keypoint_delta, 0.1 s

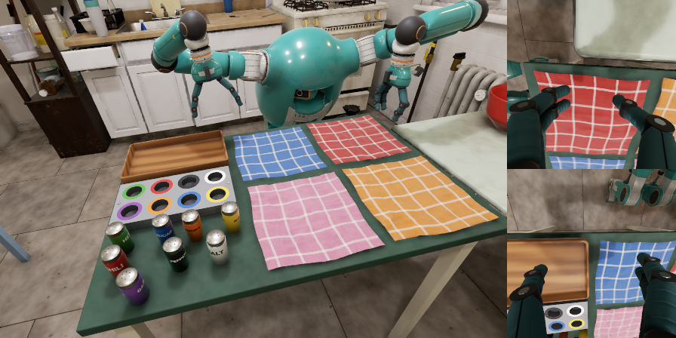R -141 351 787, 12 99 -2, 96 -12 26, 126, tips 0 -75 146, 12 74 147, -12 74 147. L 413 401 786, 0 100 -1, 21 -1 -98, 61, tips 0 40 145, 12 -39 147, -12 -39 147. Base. Camera 480, -4 61 79, 100 6 0

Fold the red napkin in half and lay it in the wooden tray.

R495508498512503496508493503 L500500500501500496499500505t500501500i500500500m500500500 B500500500
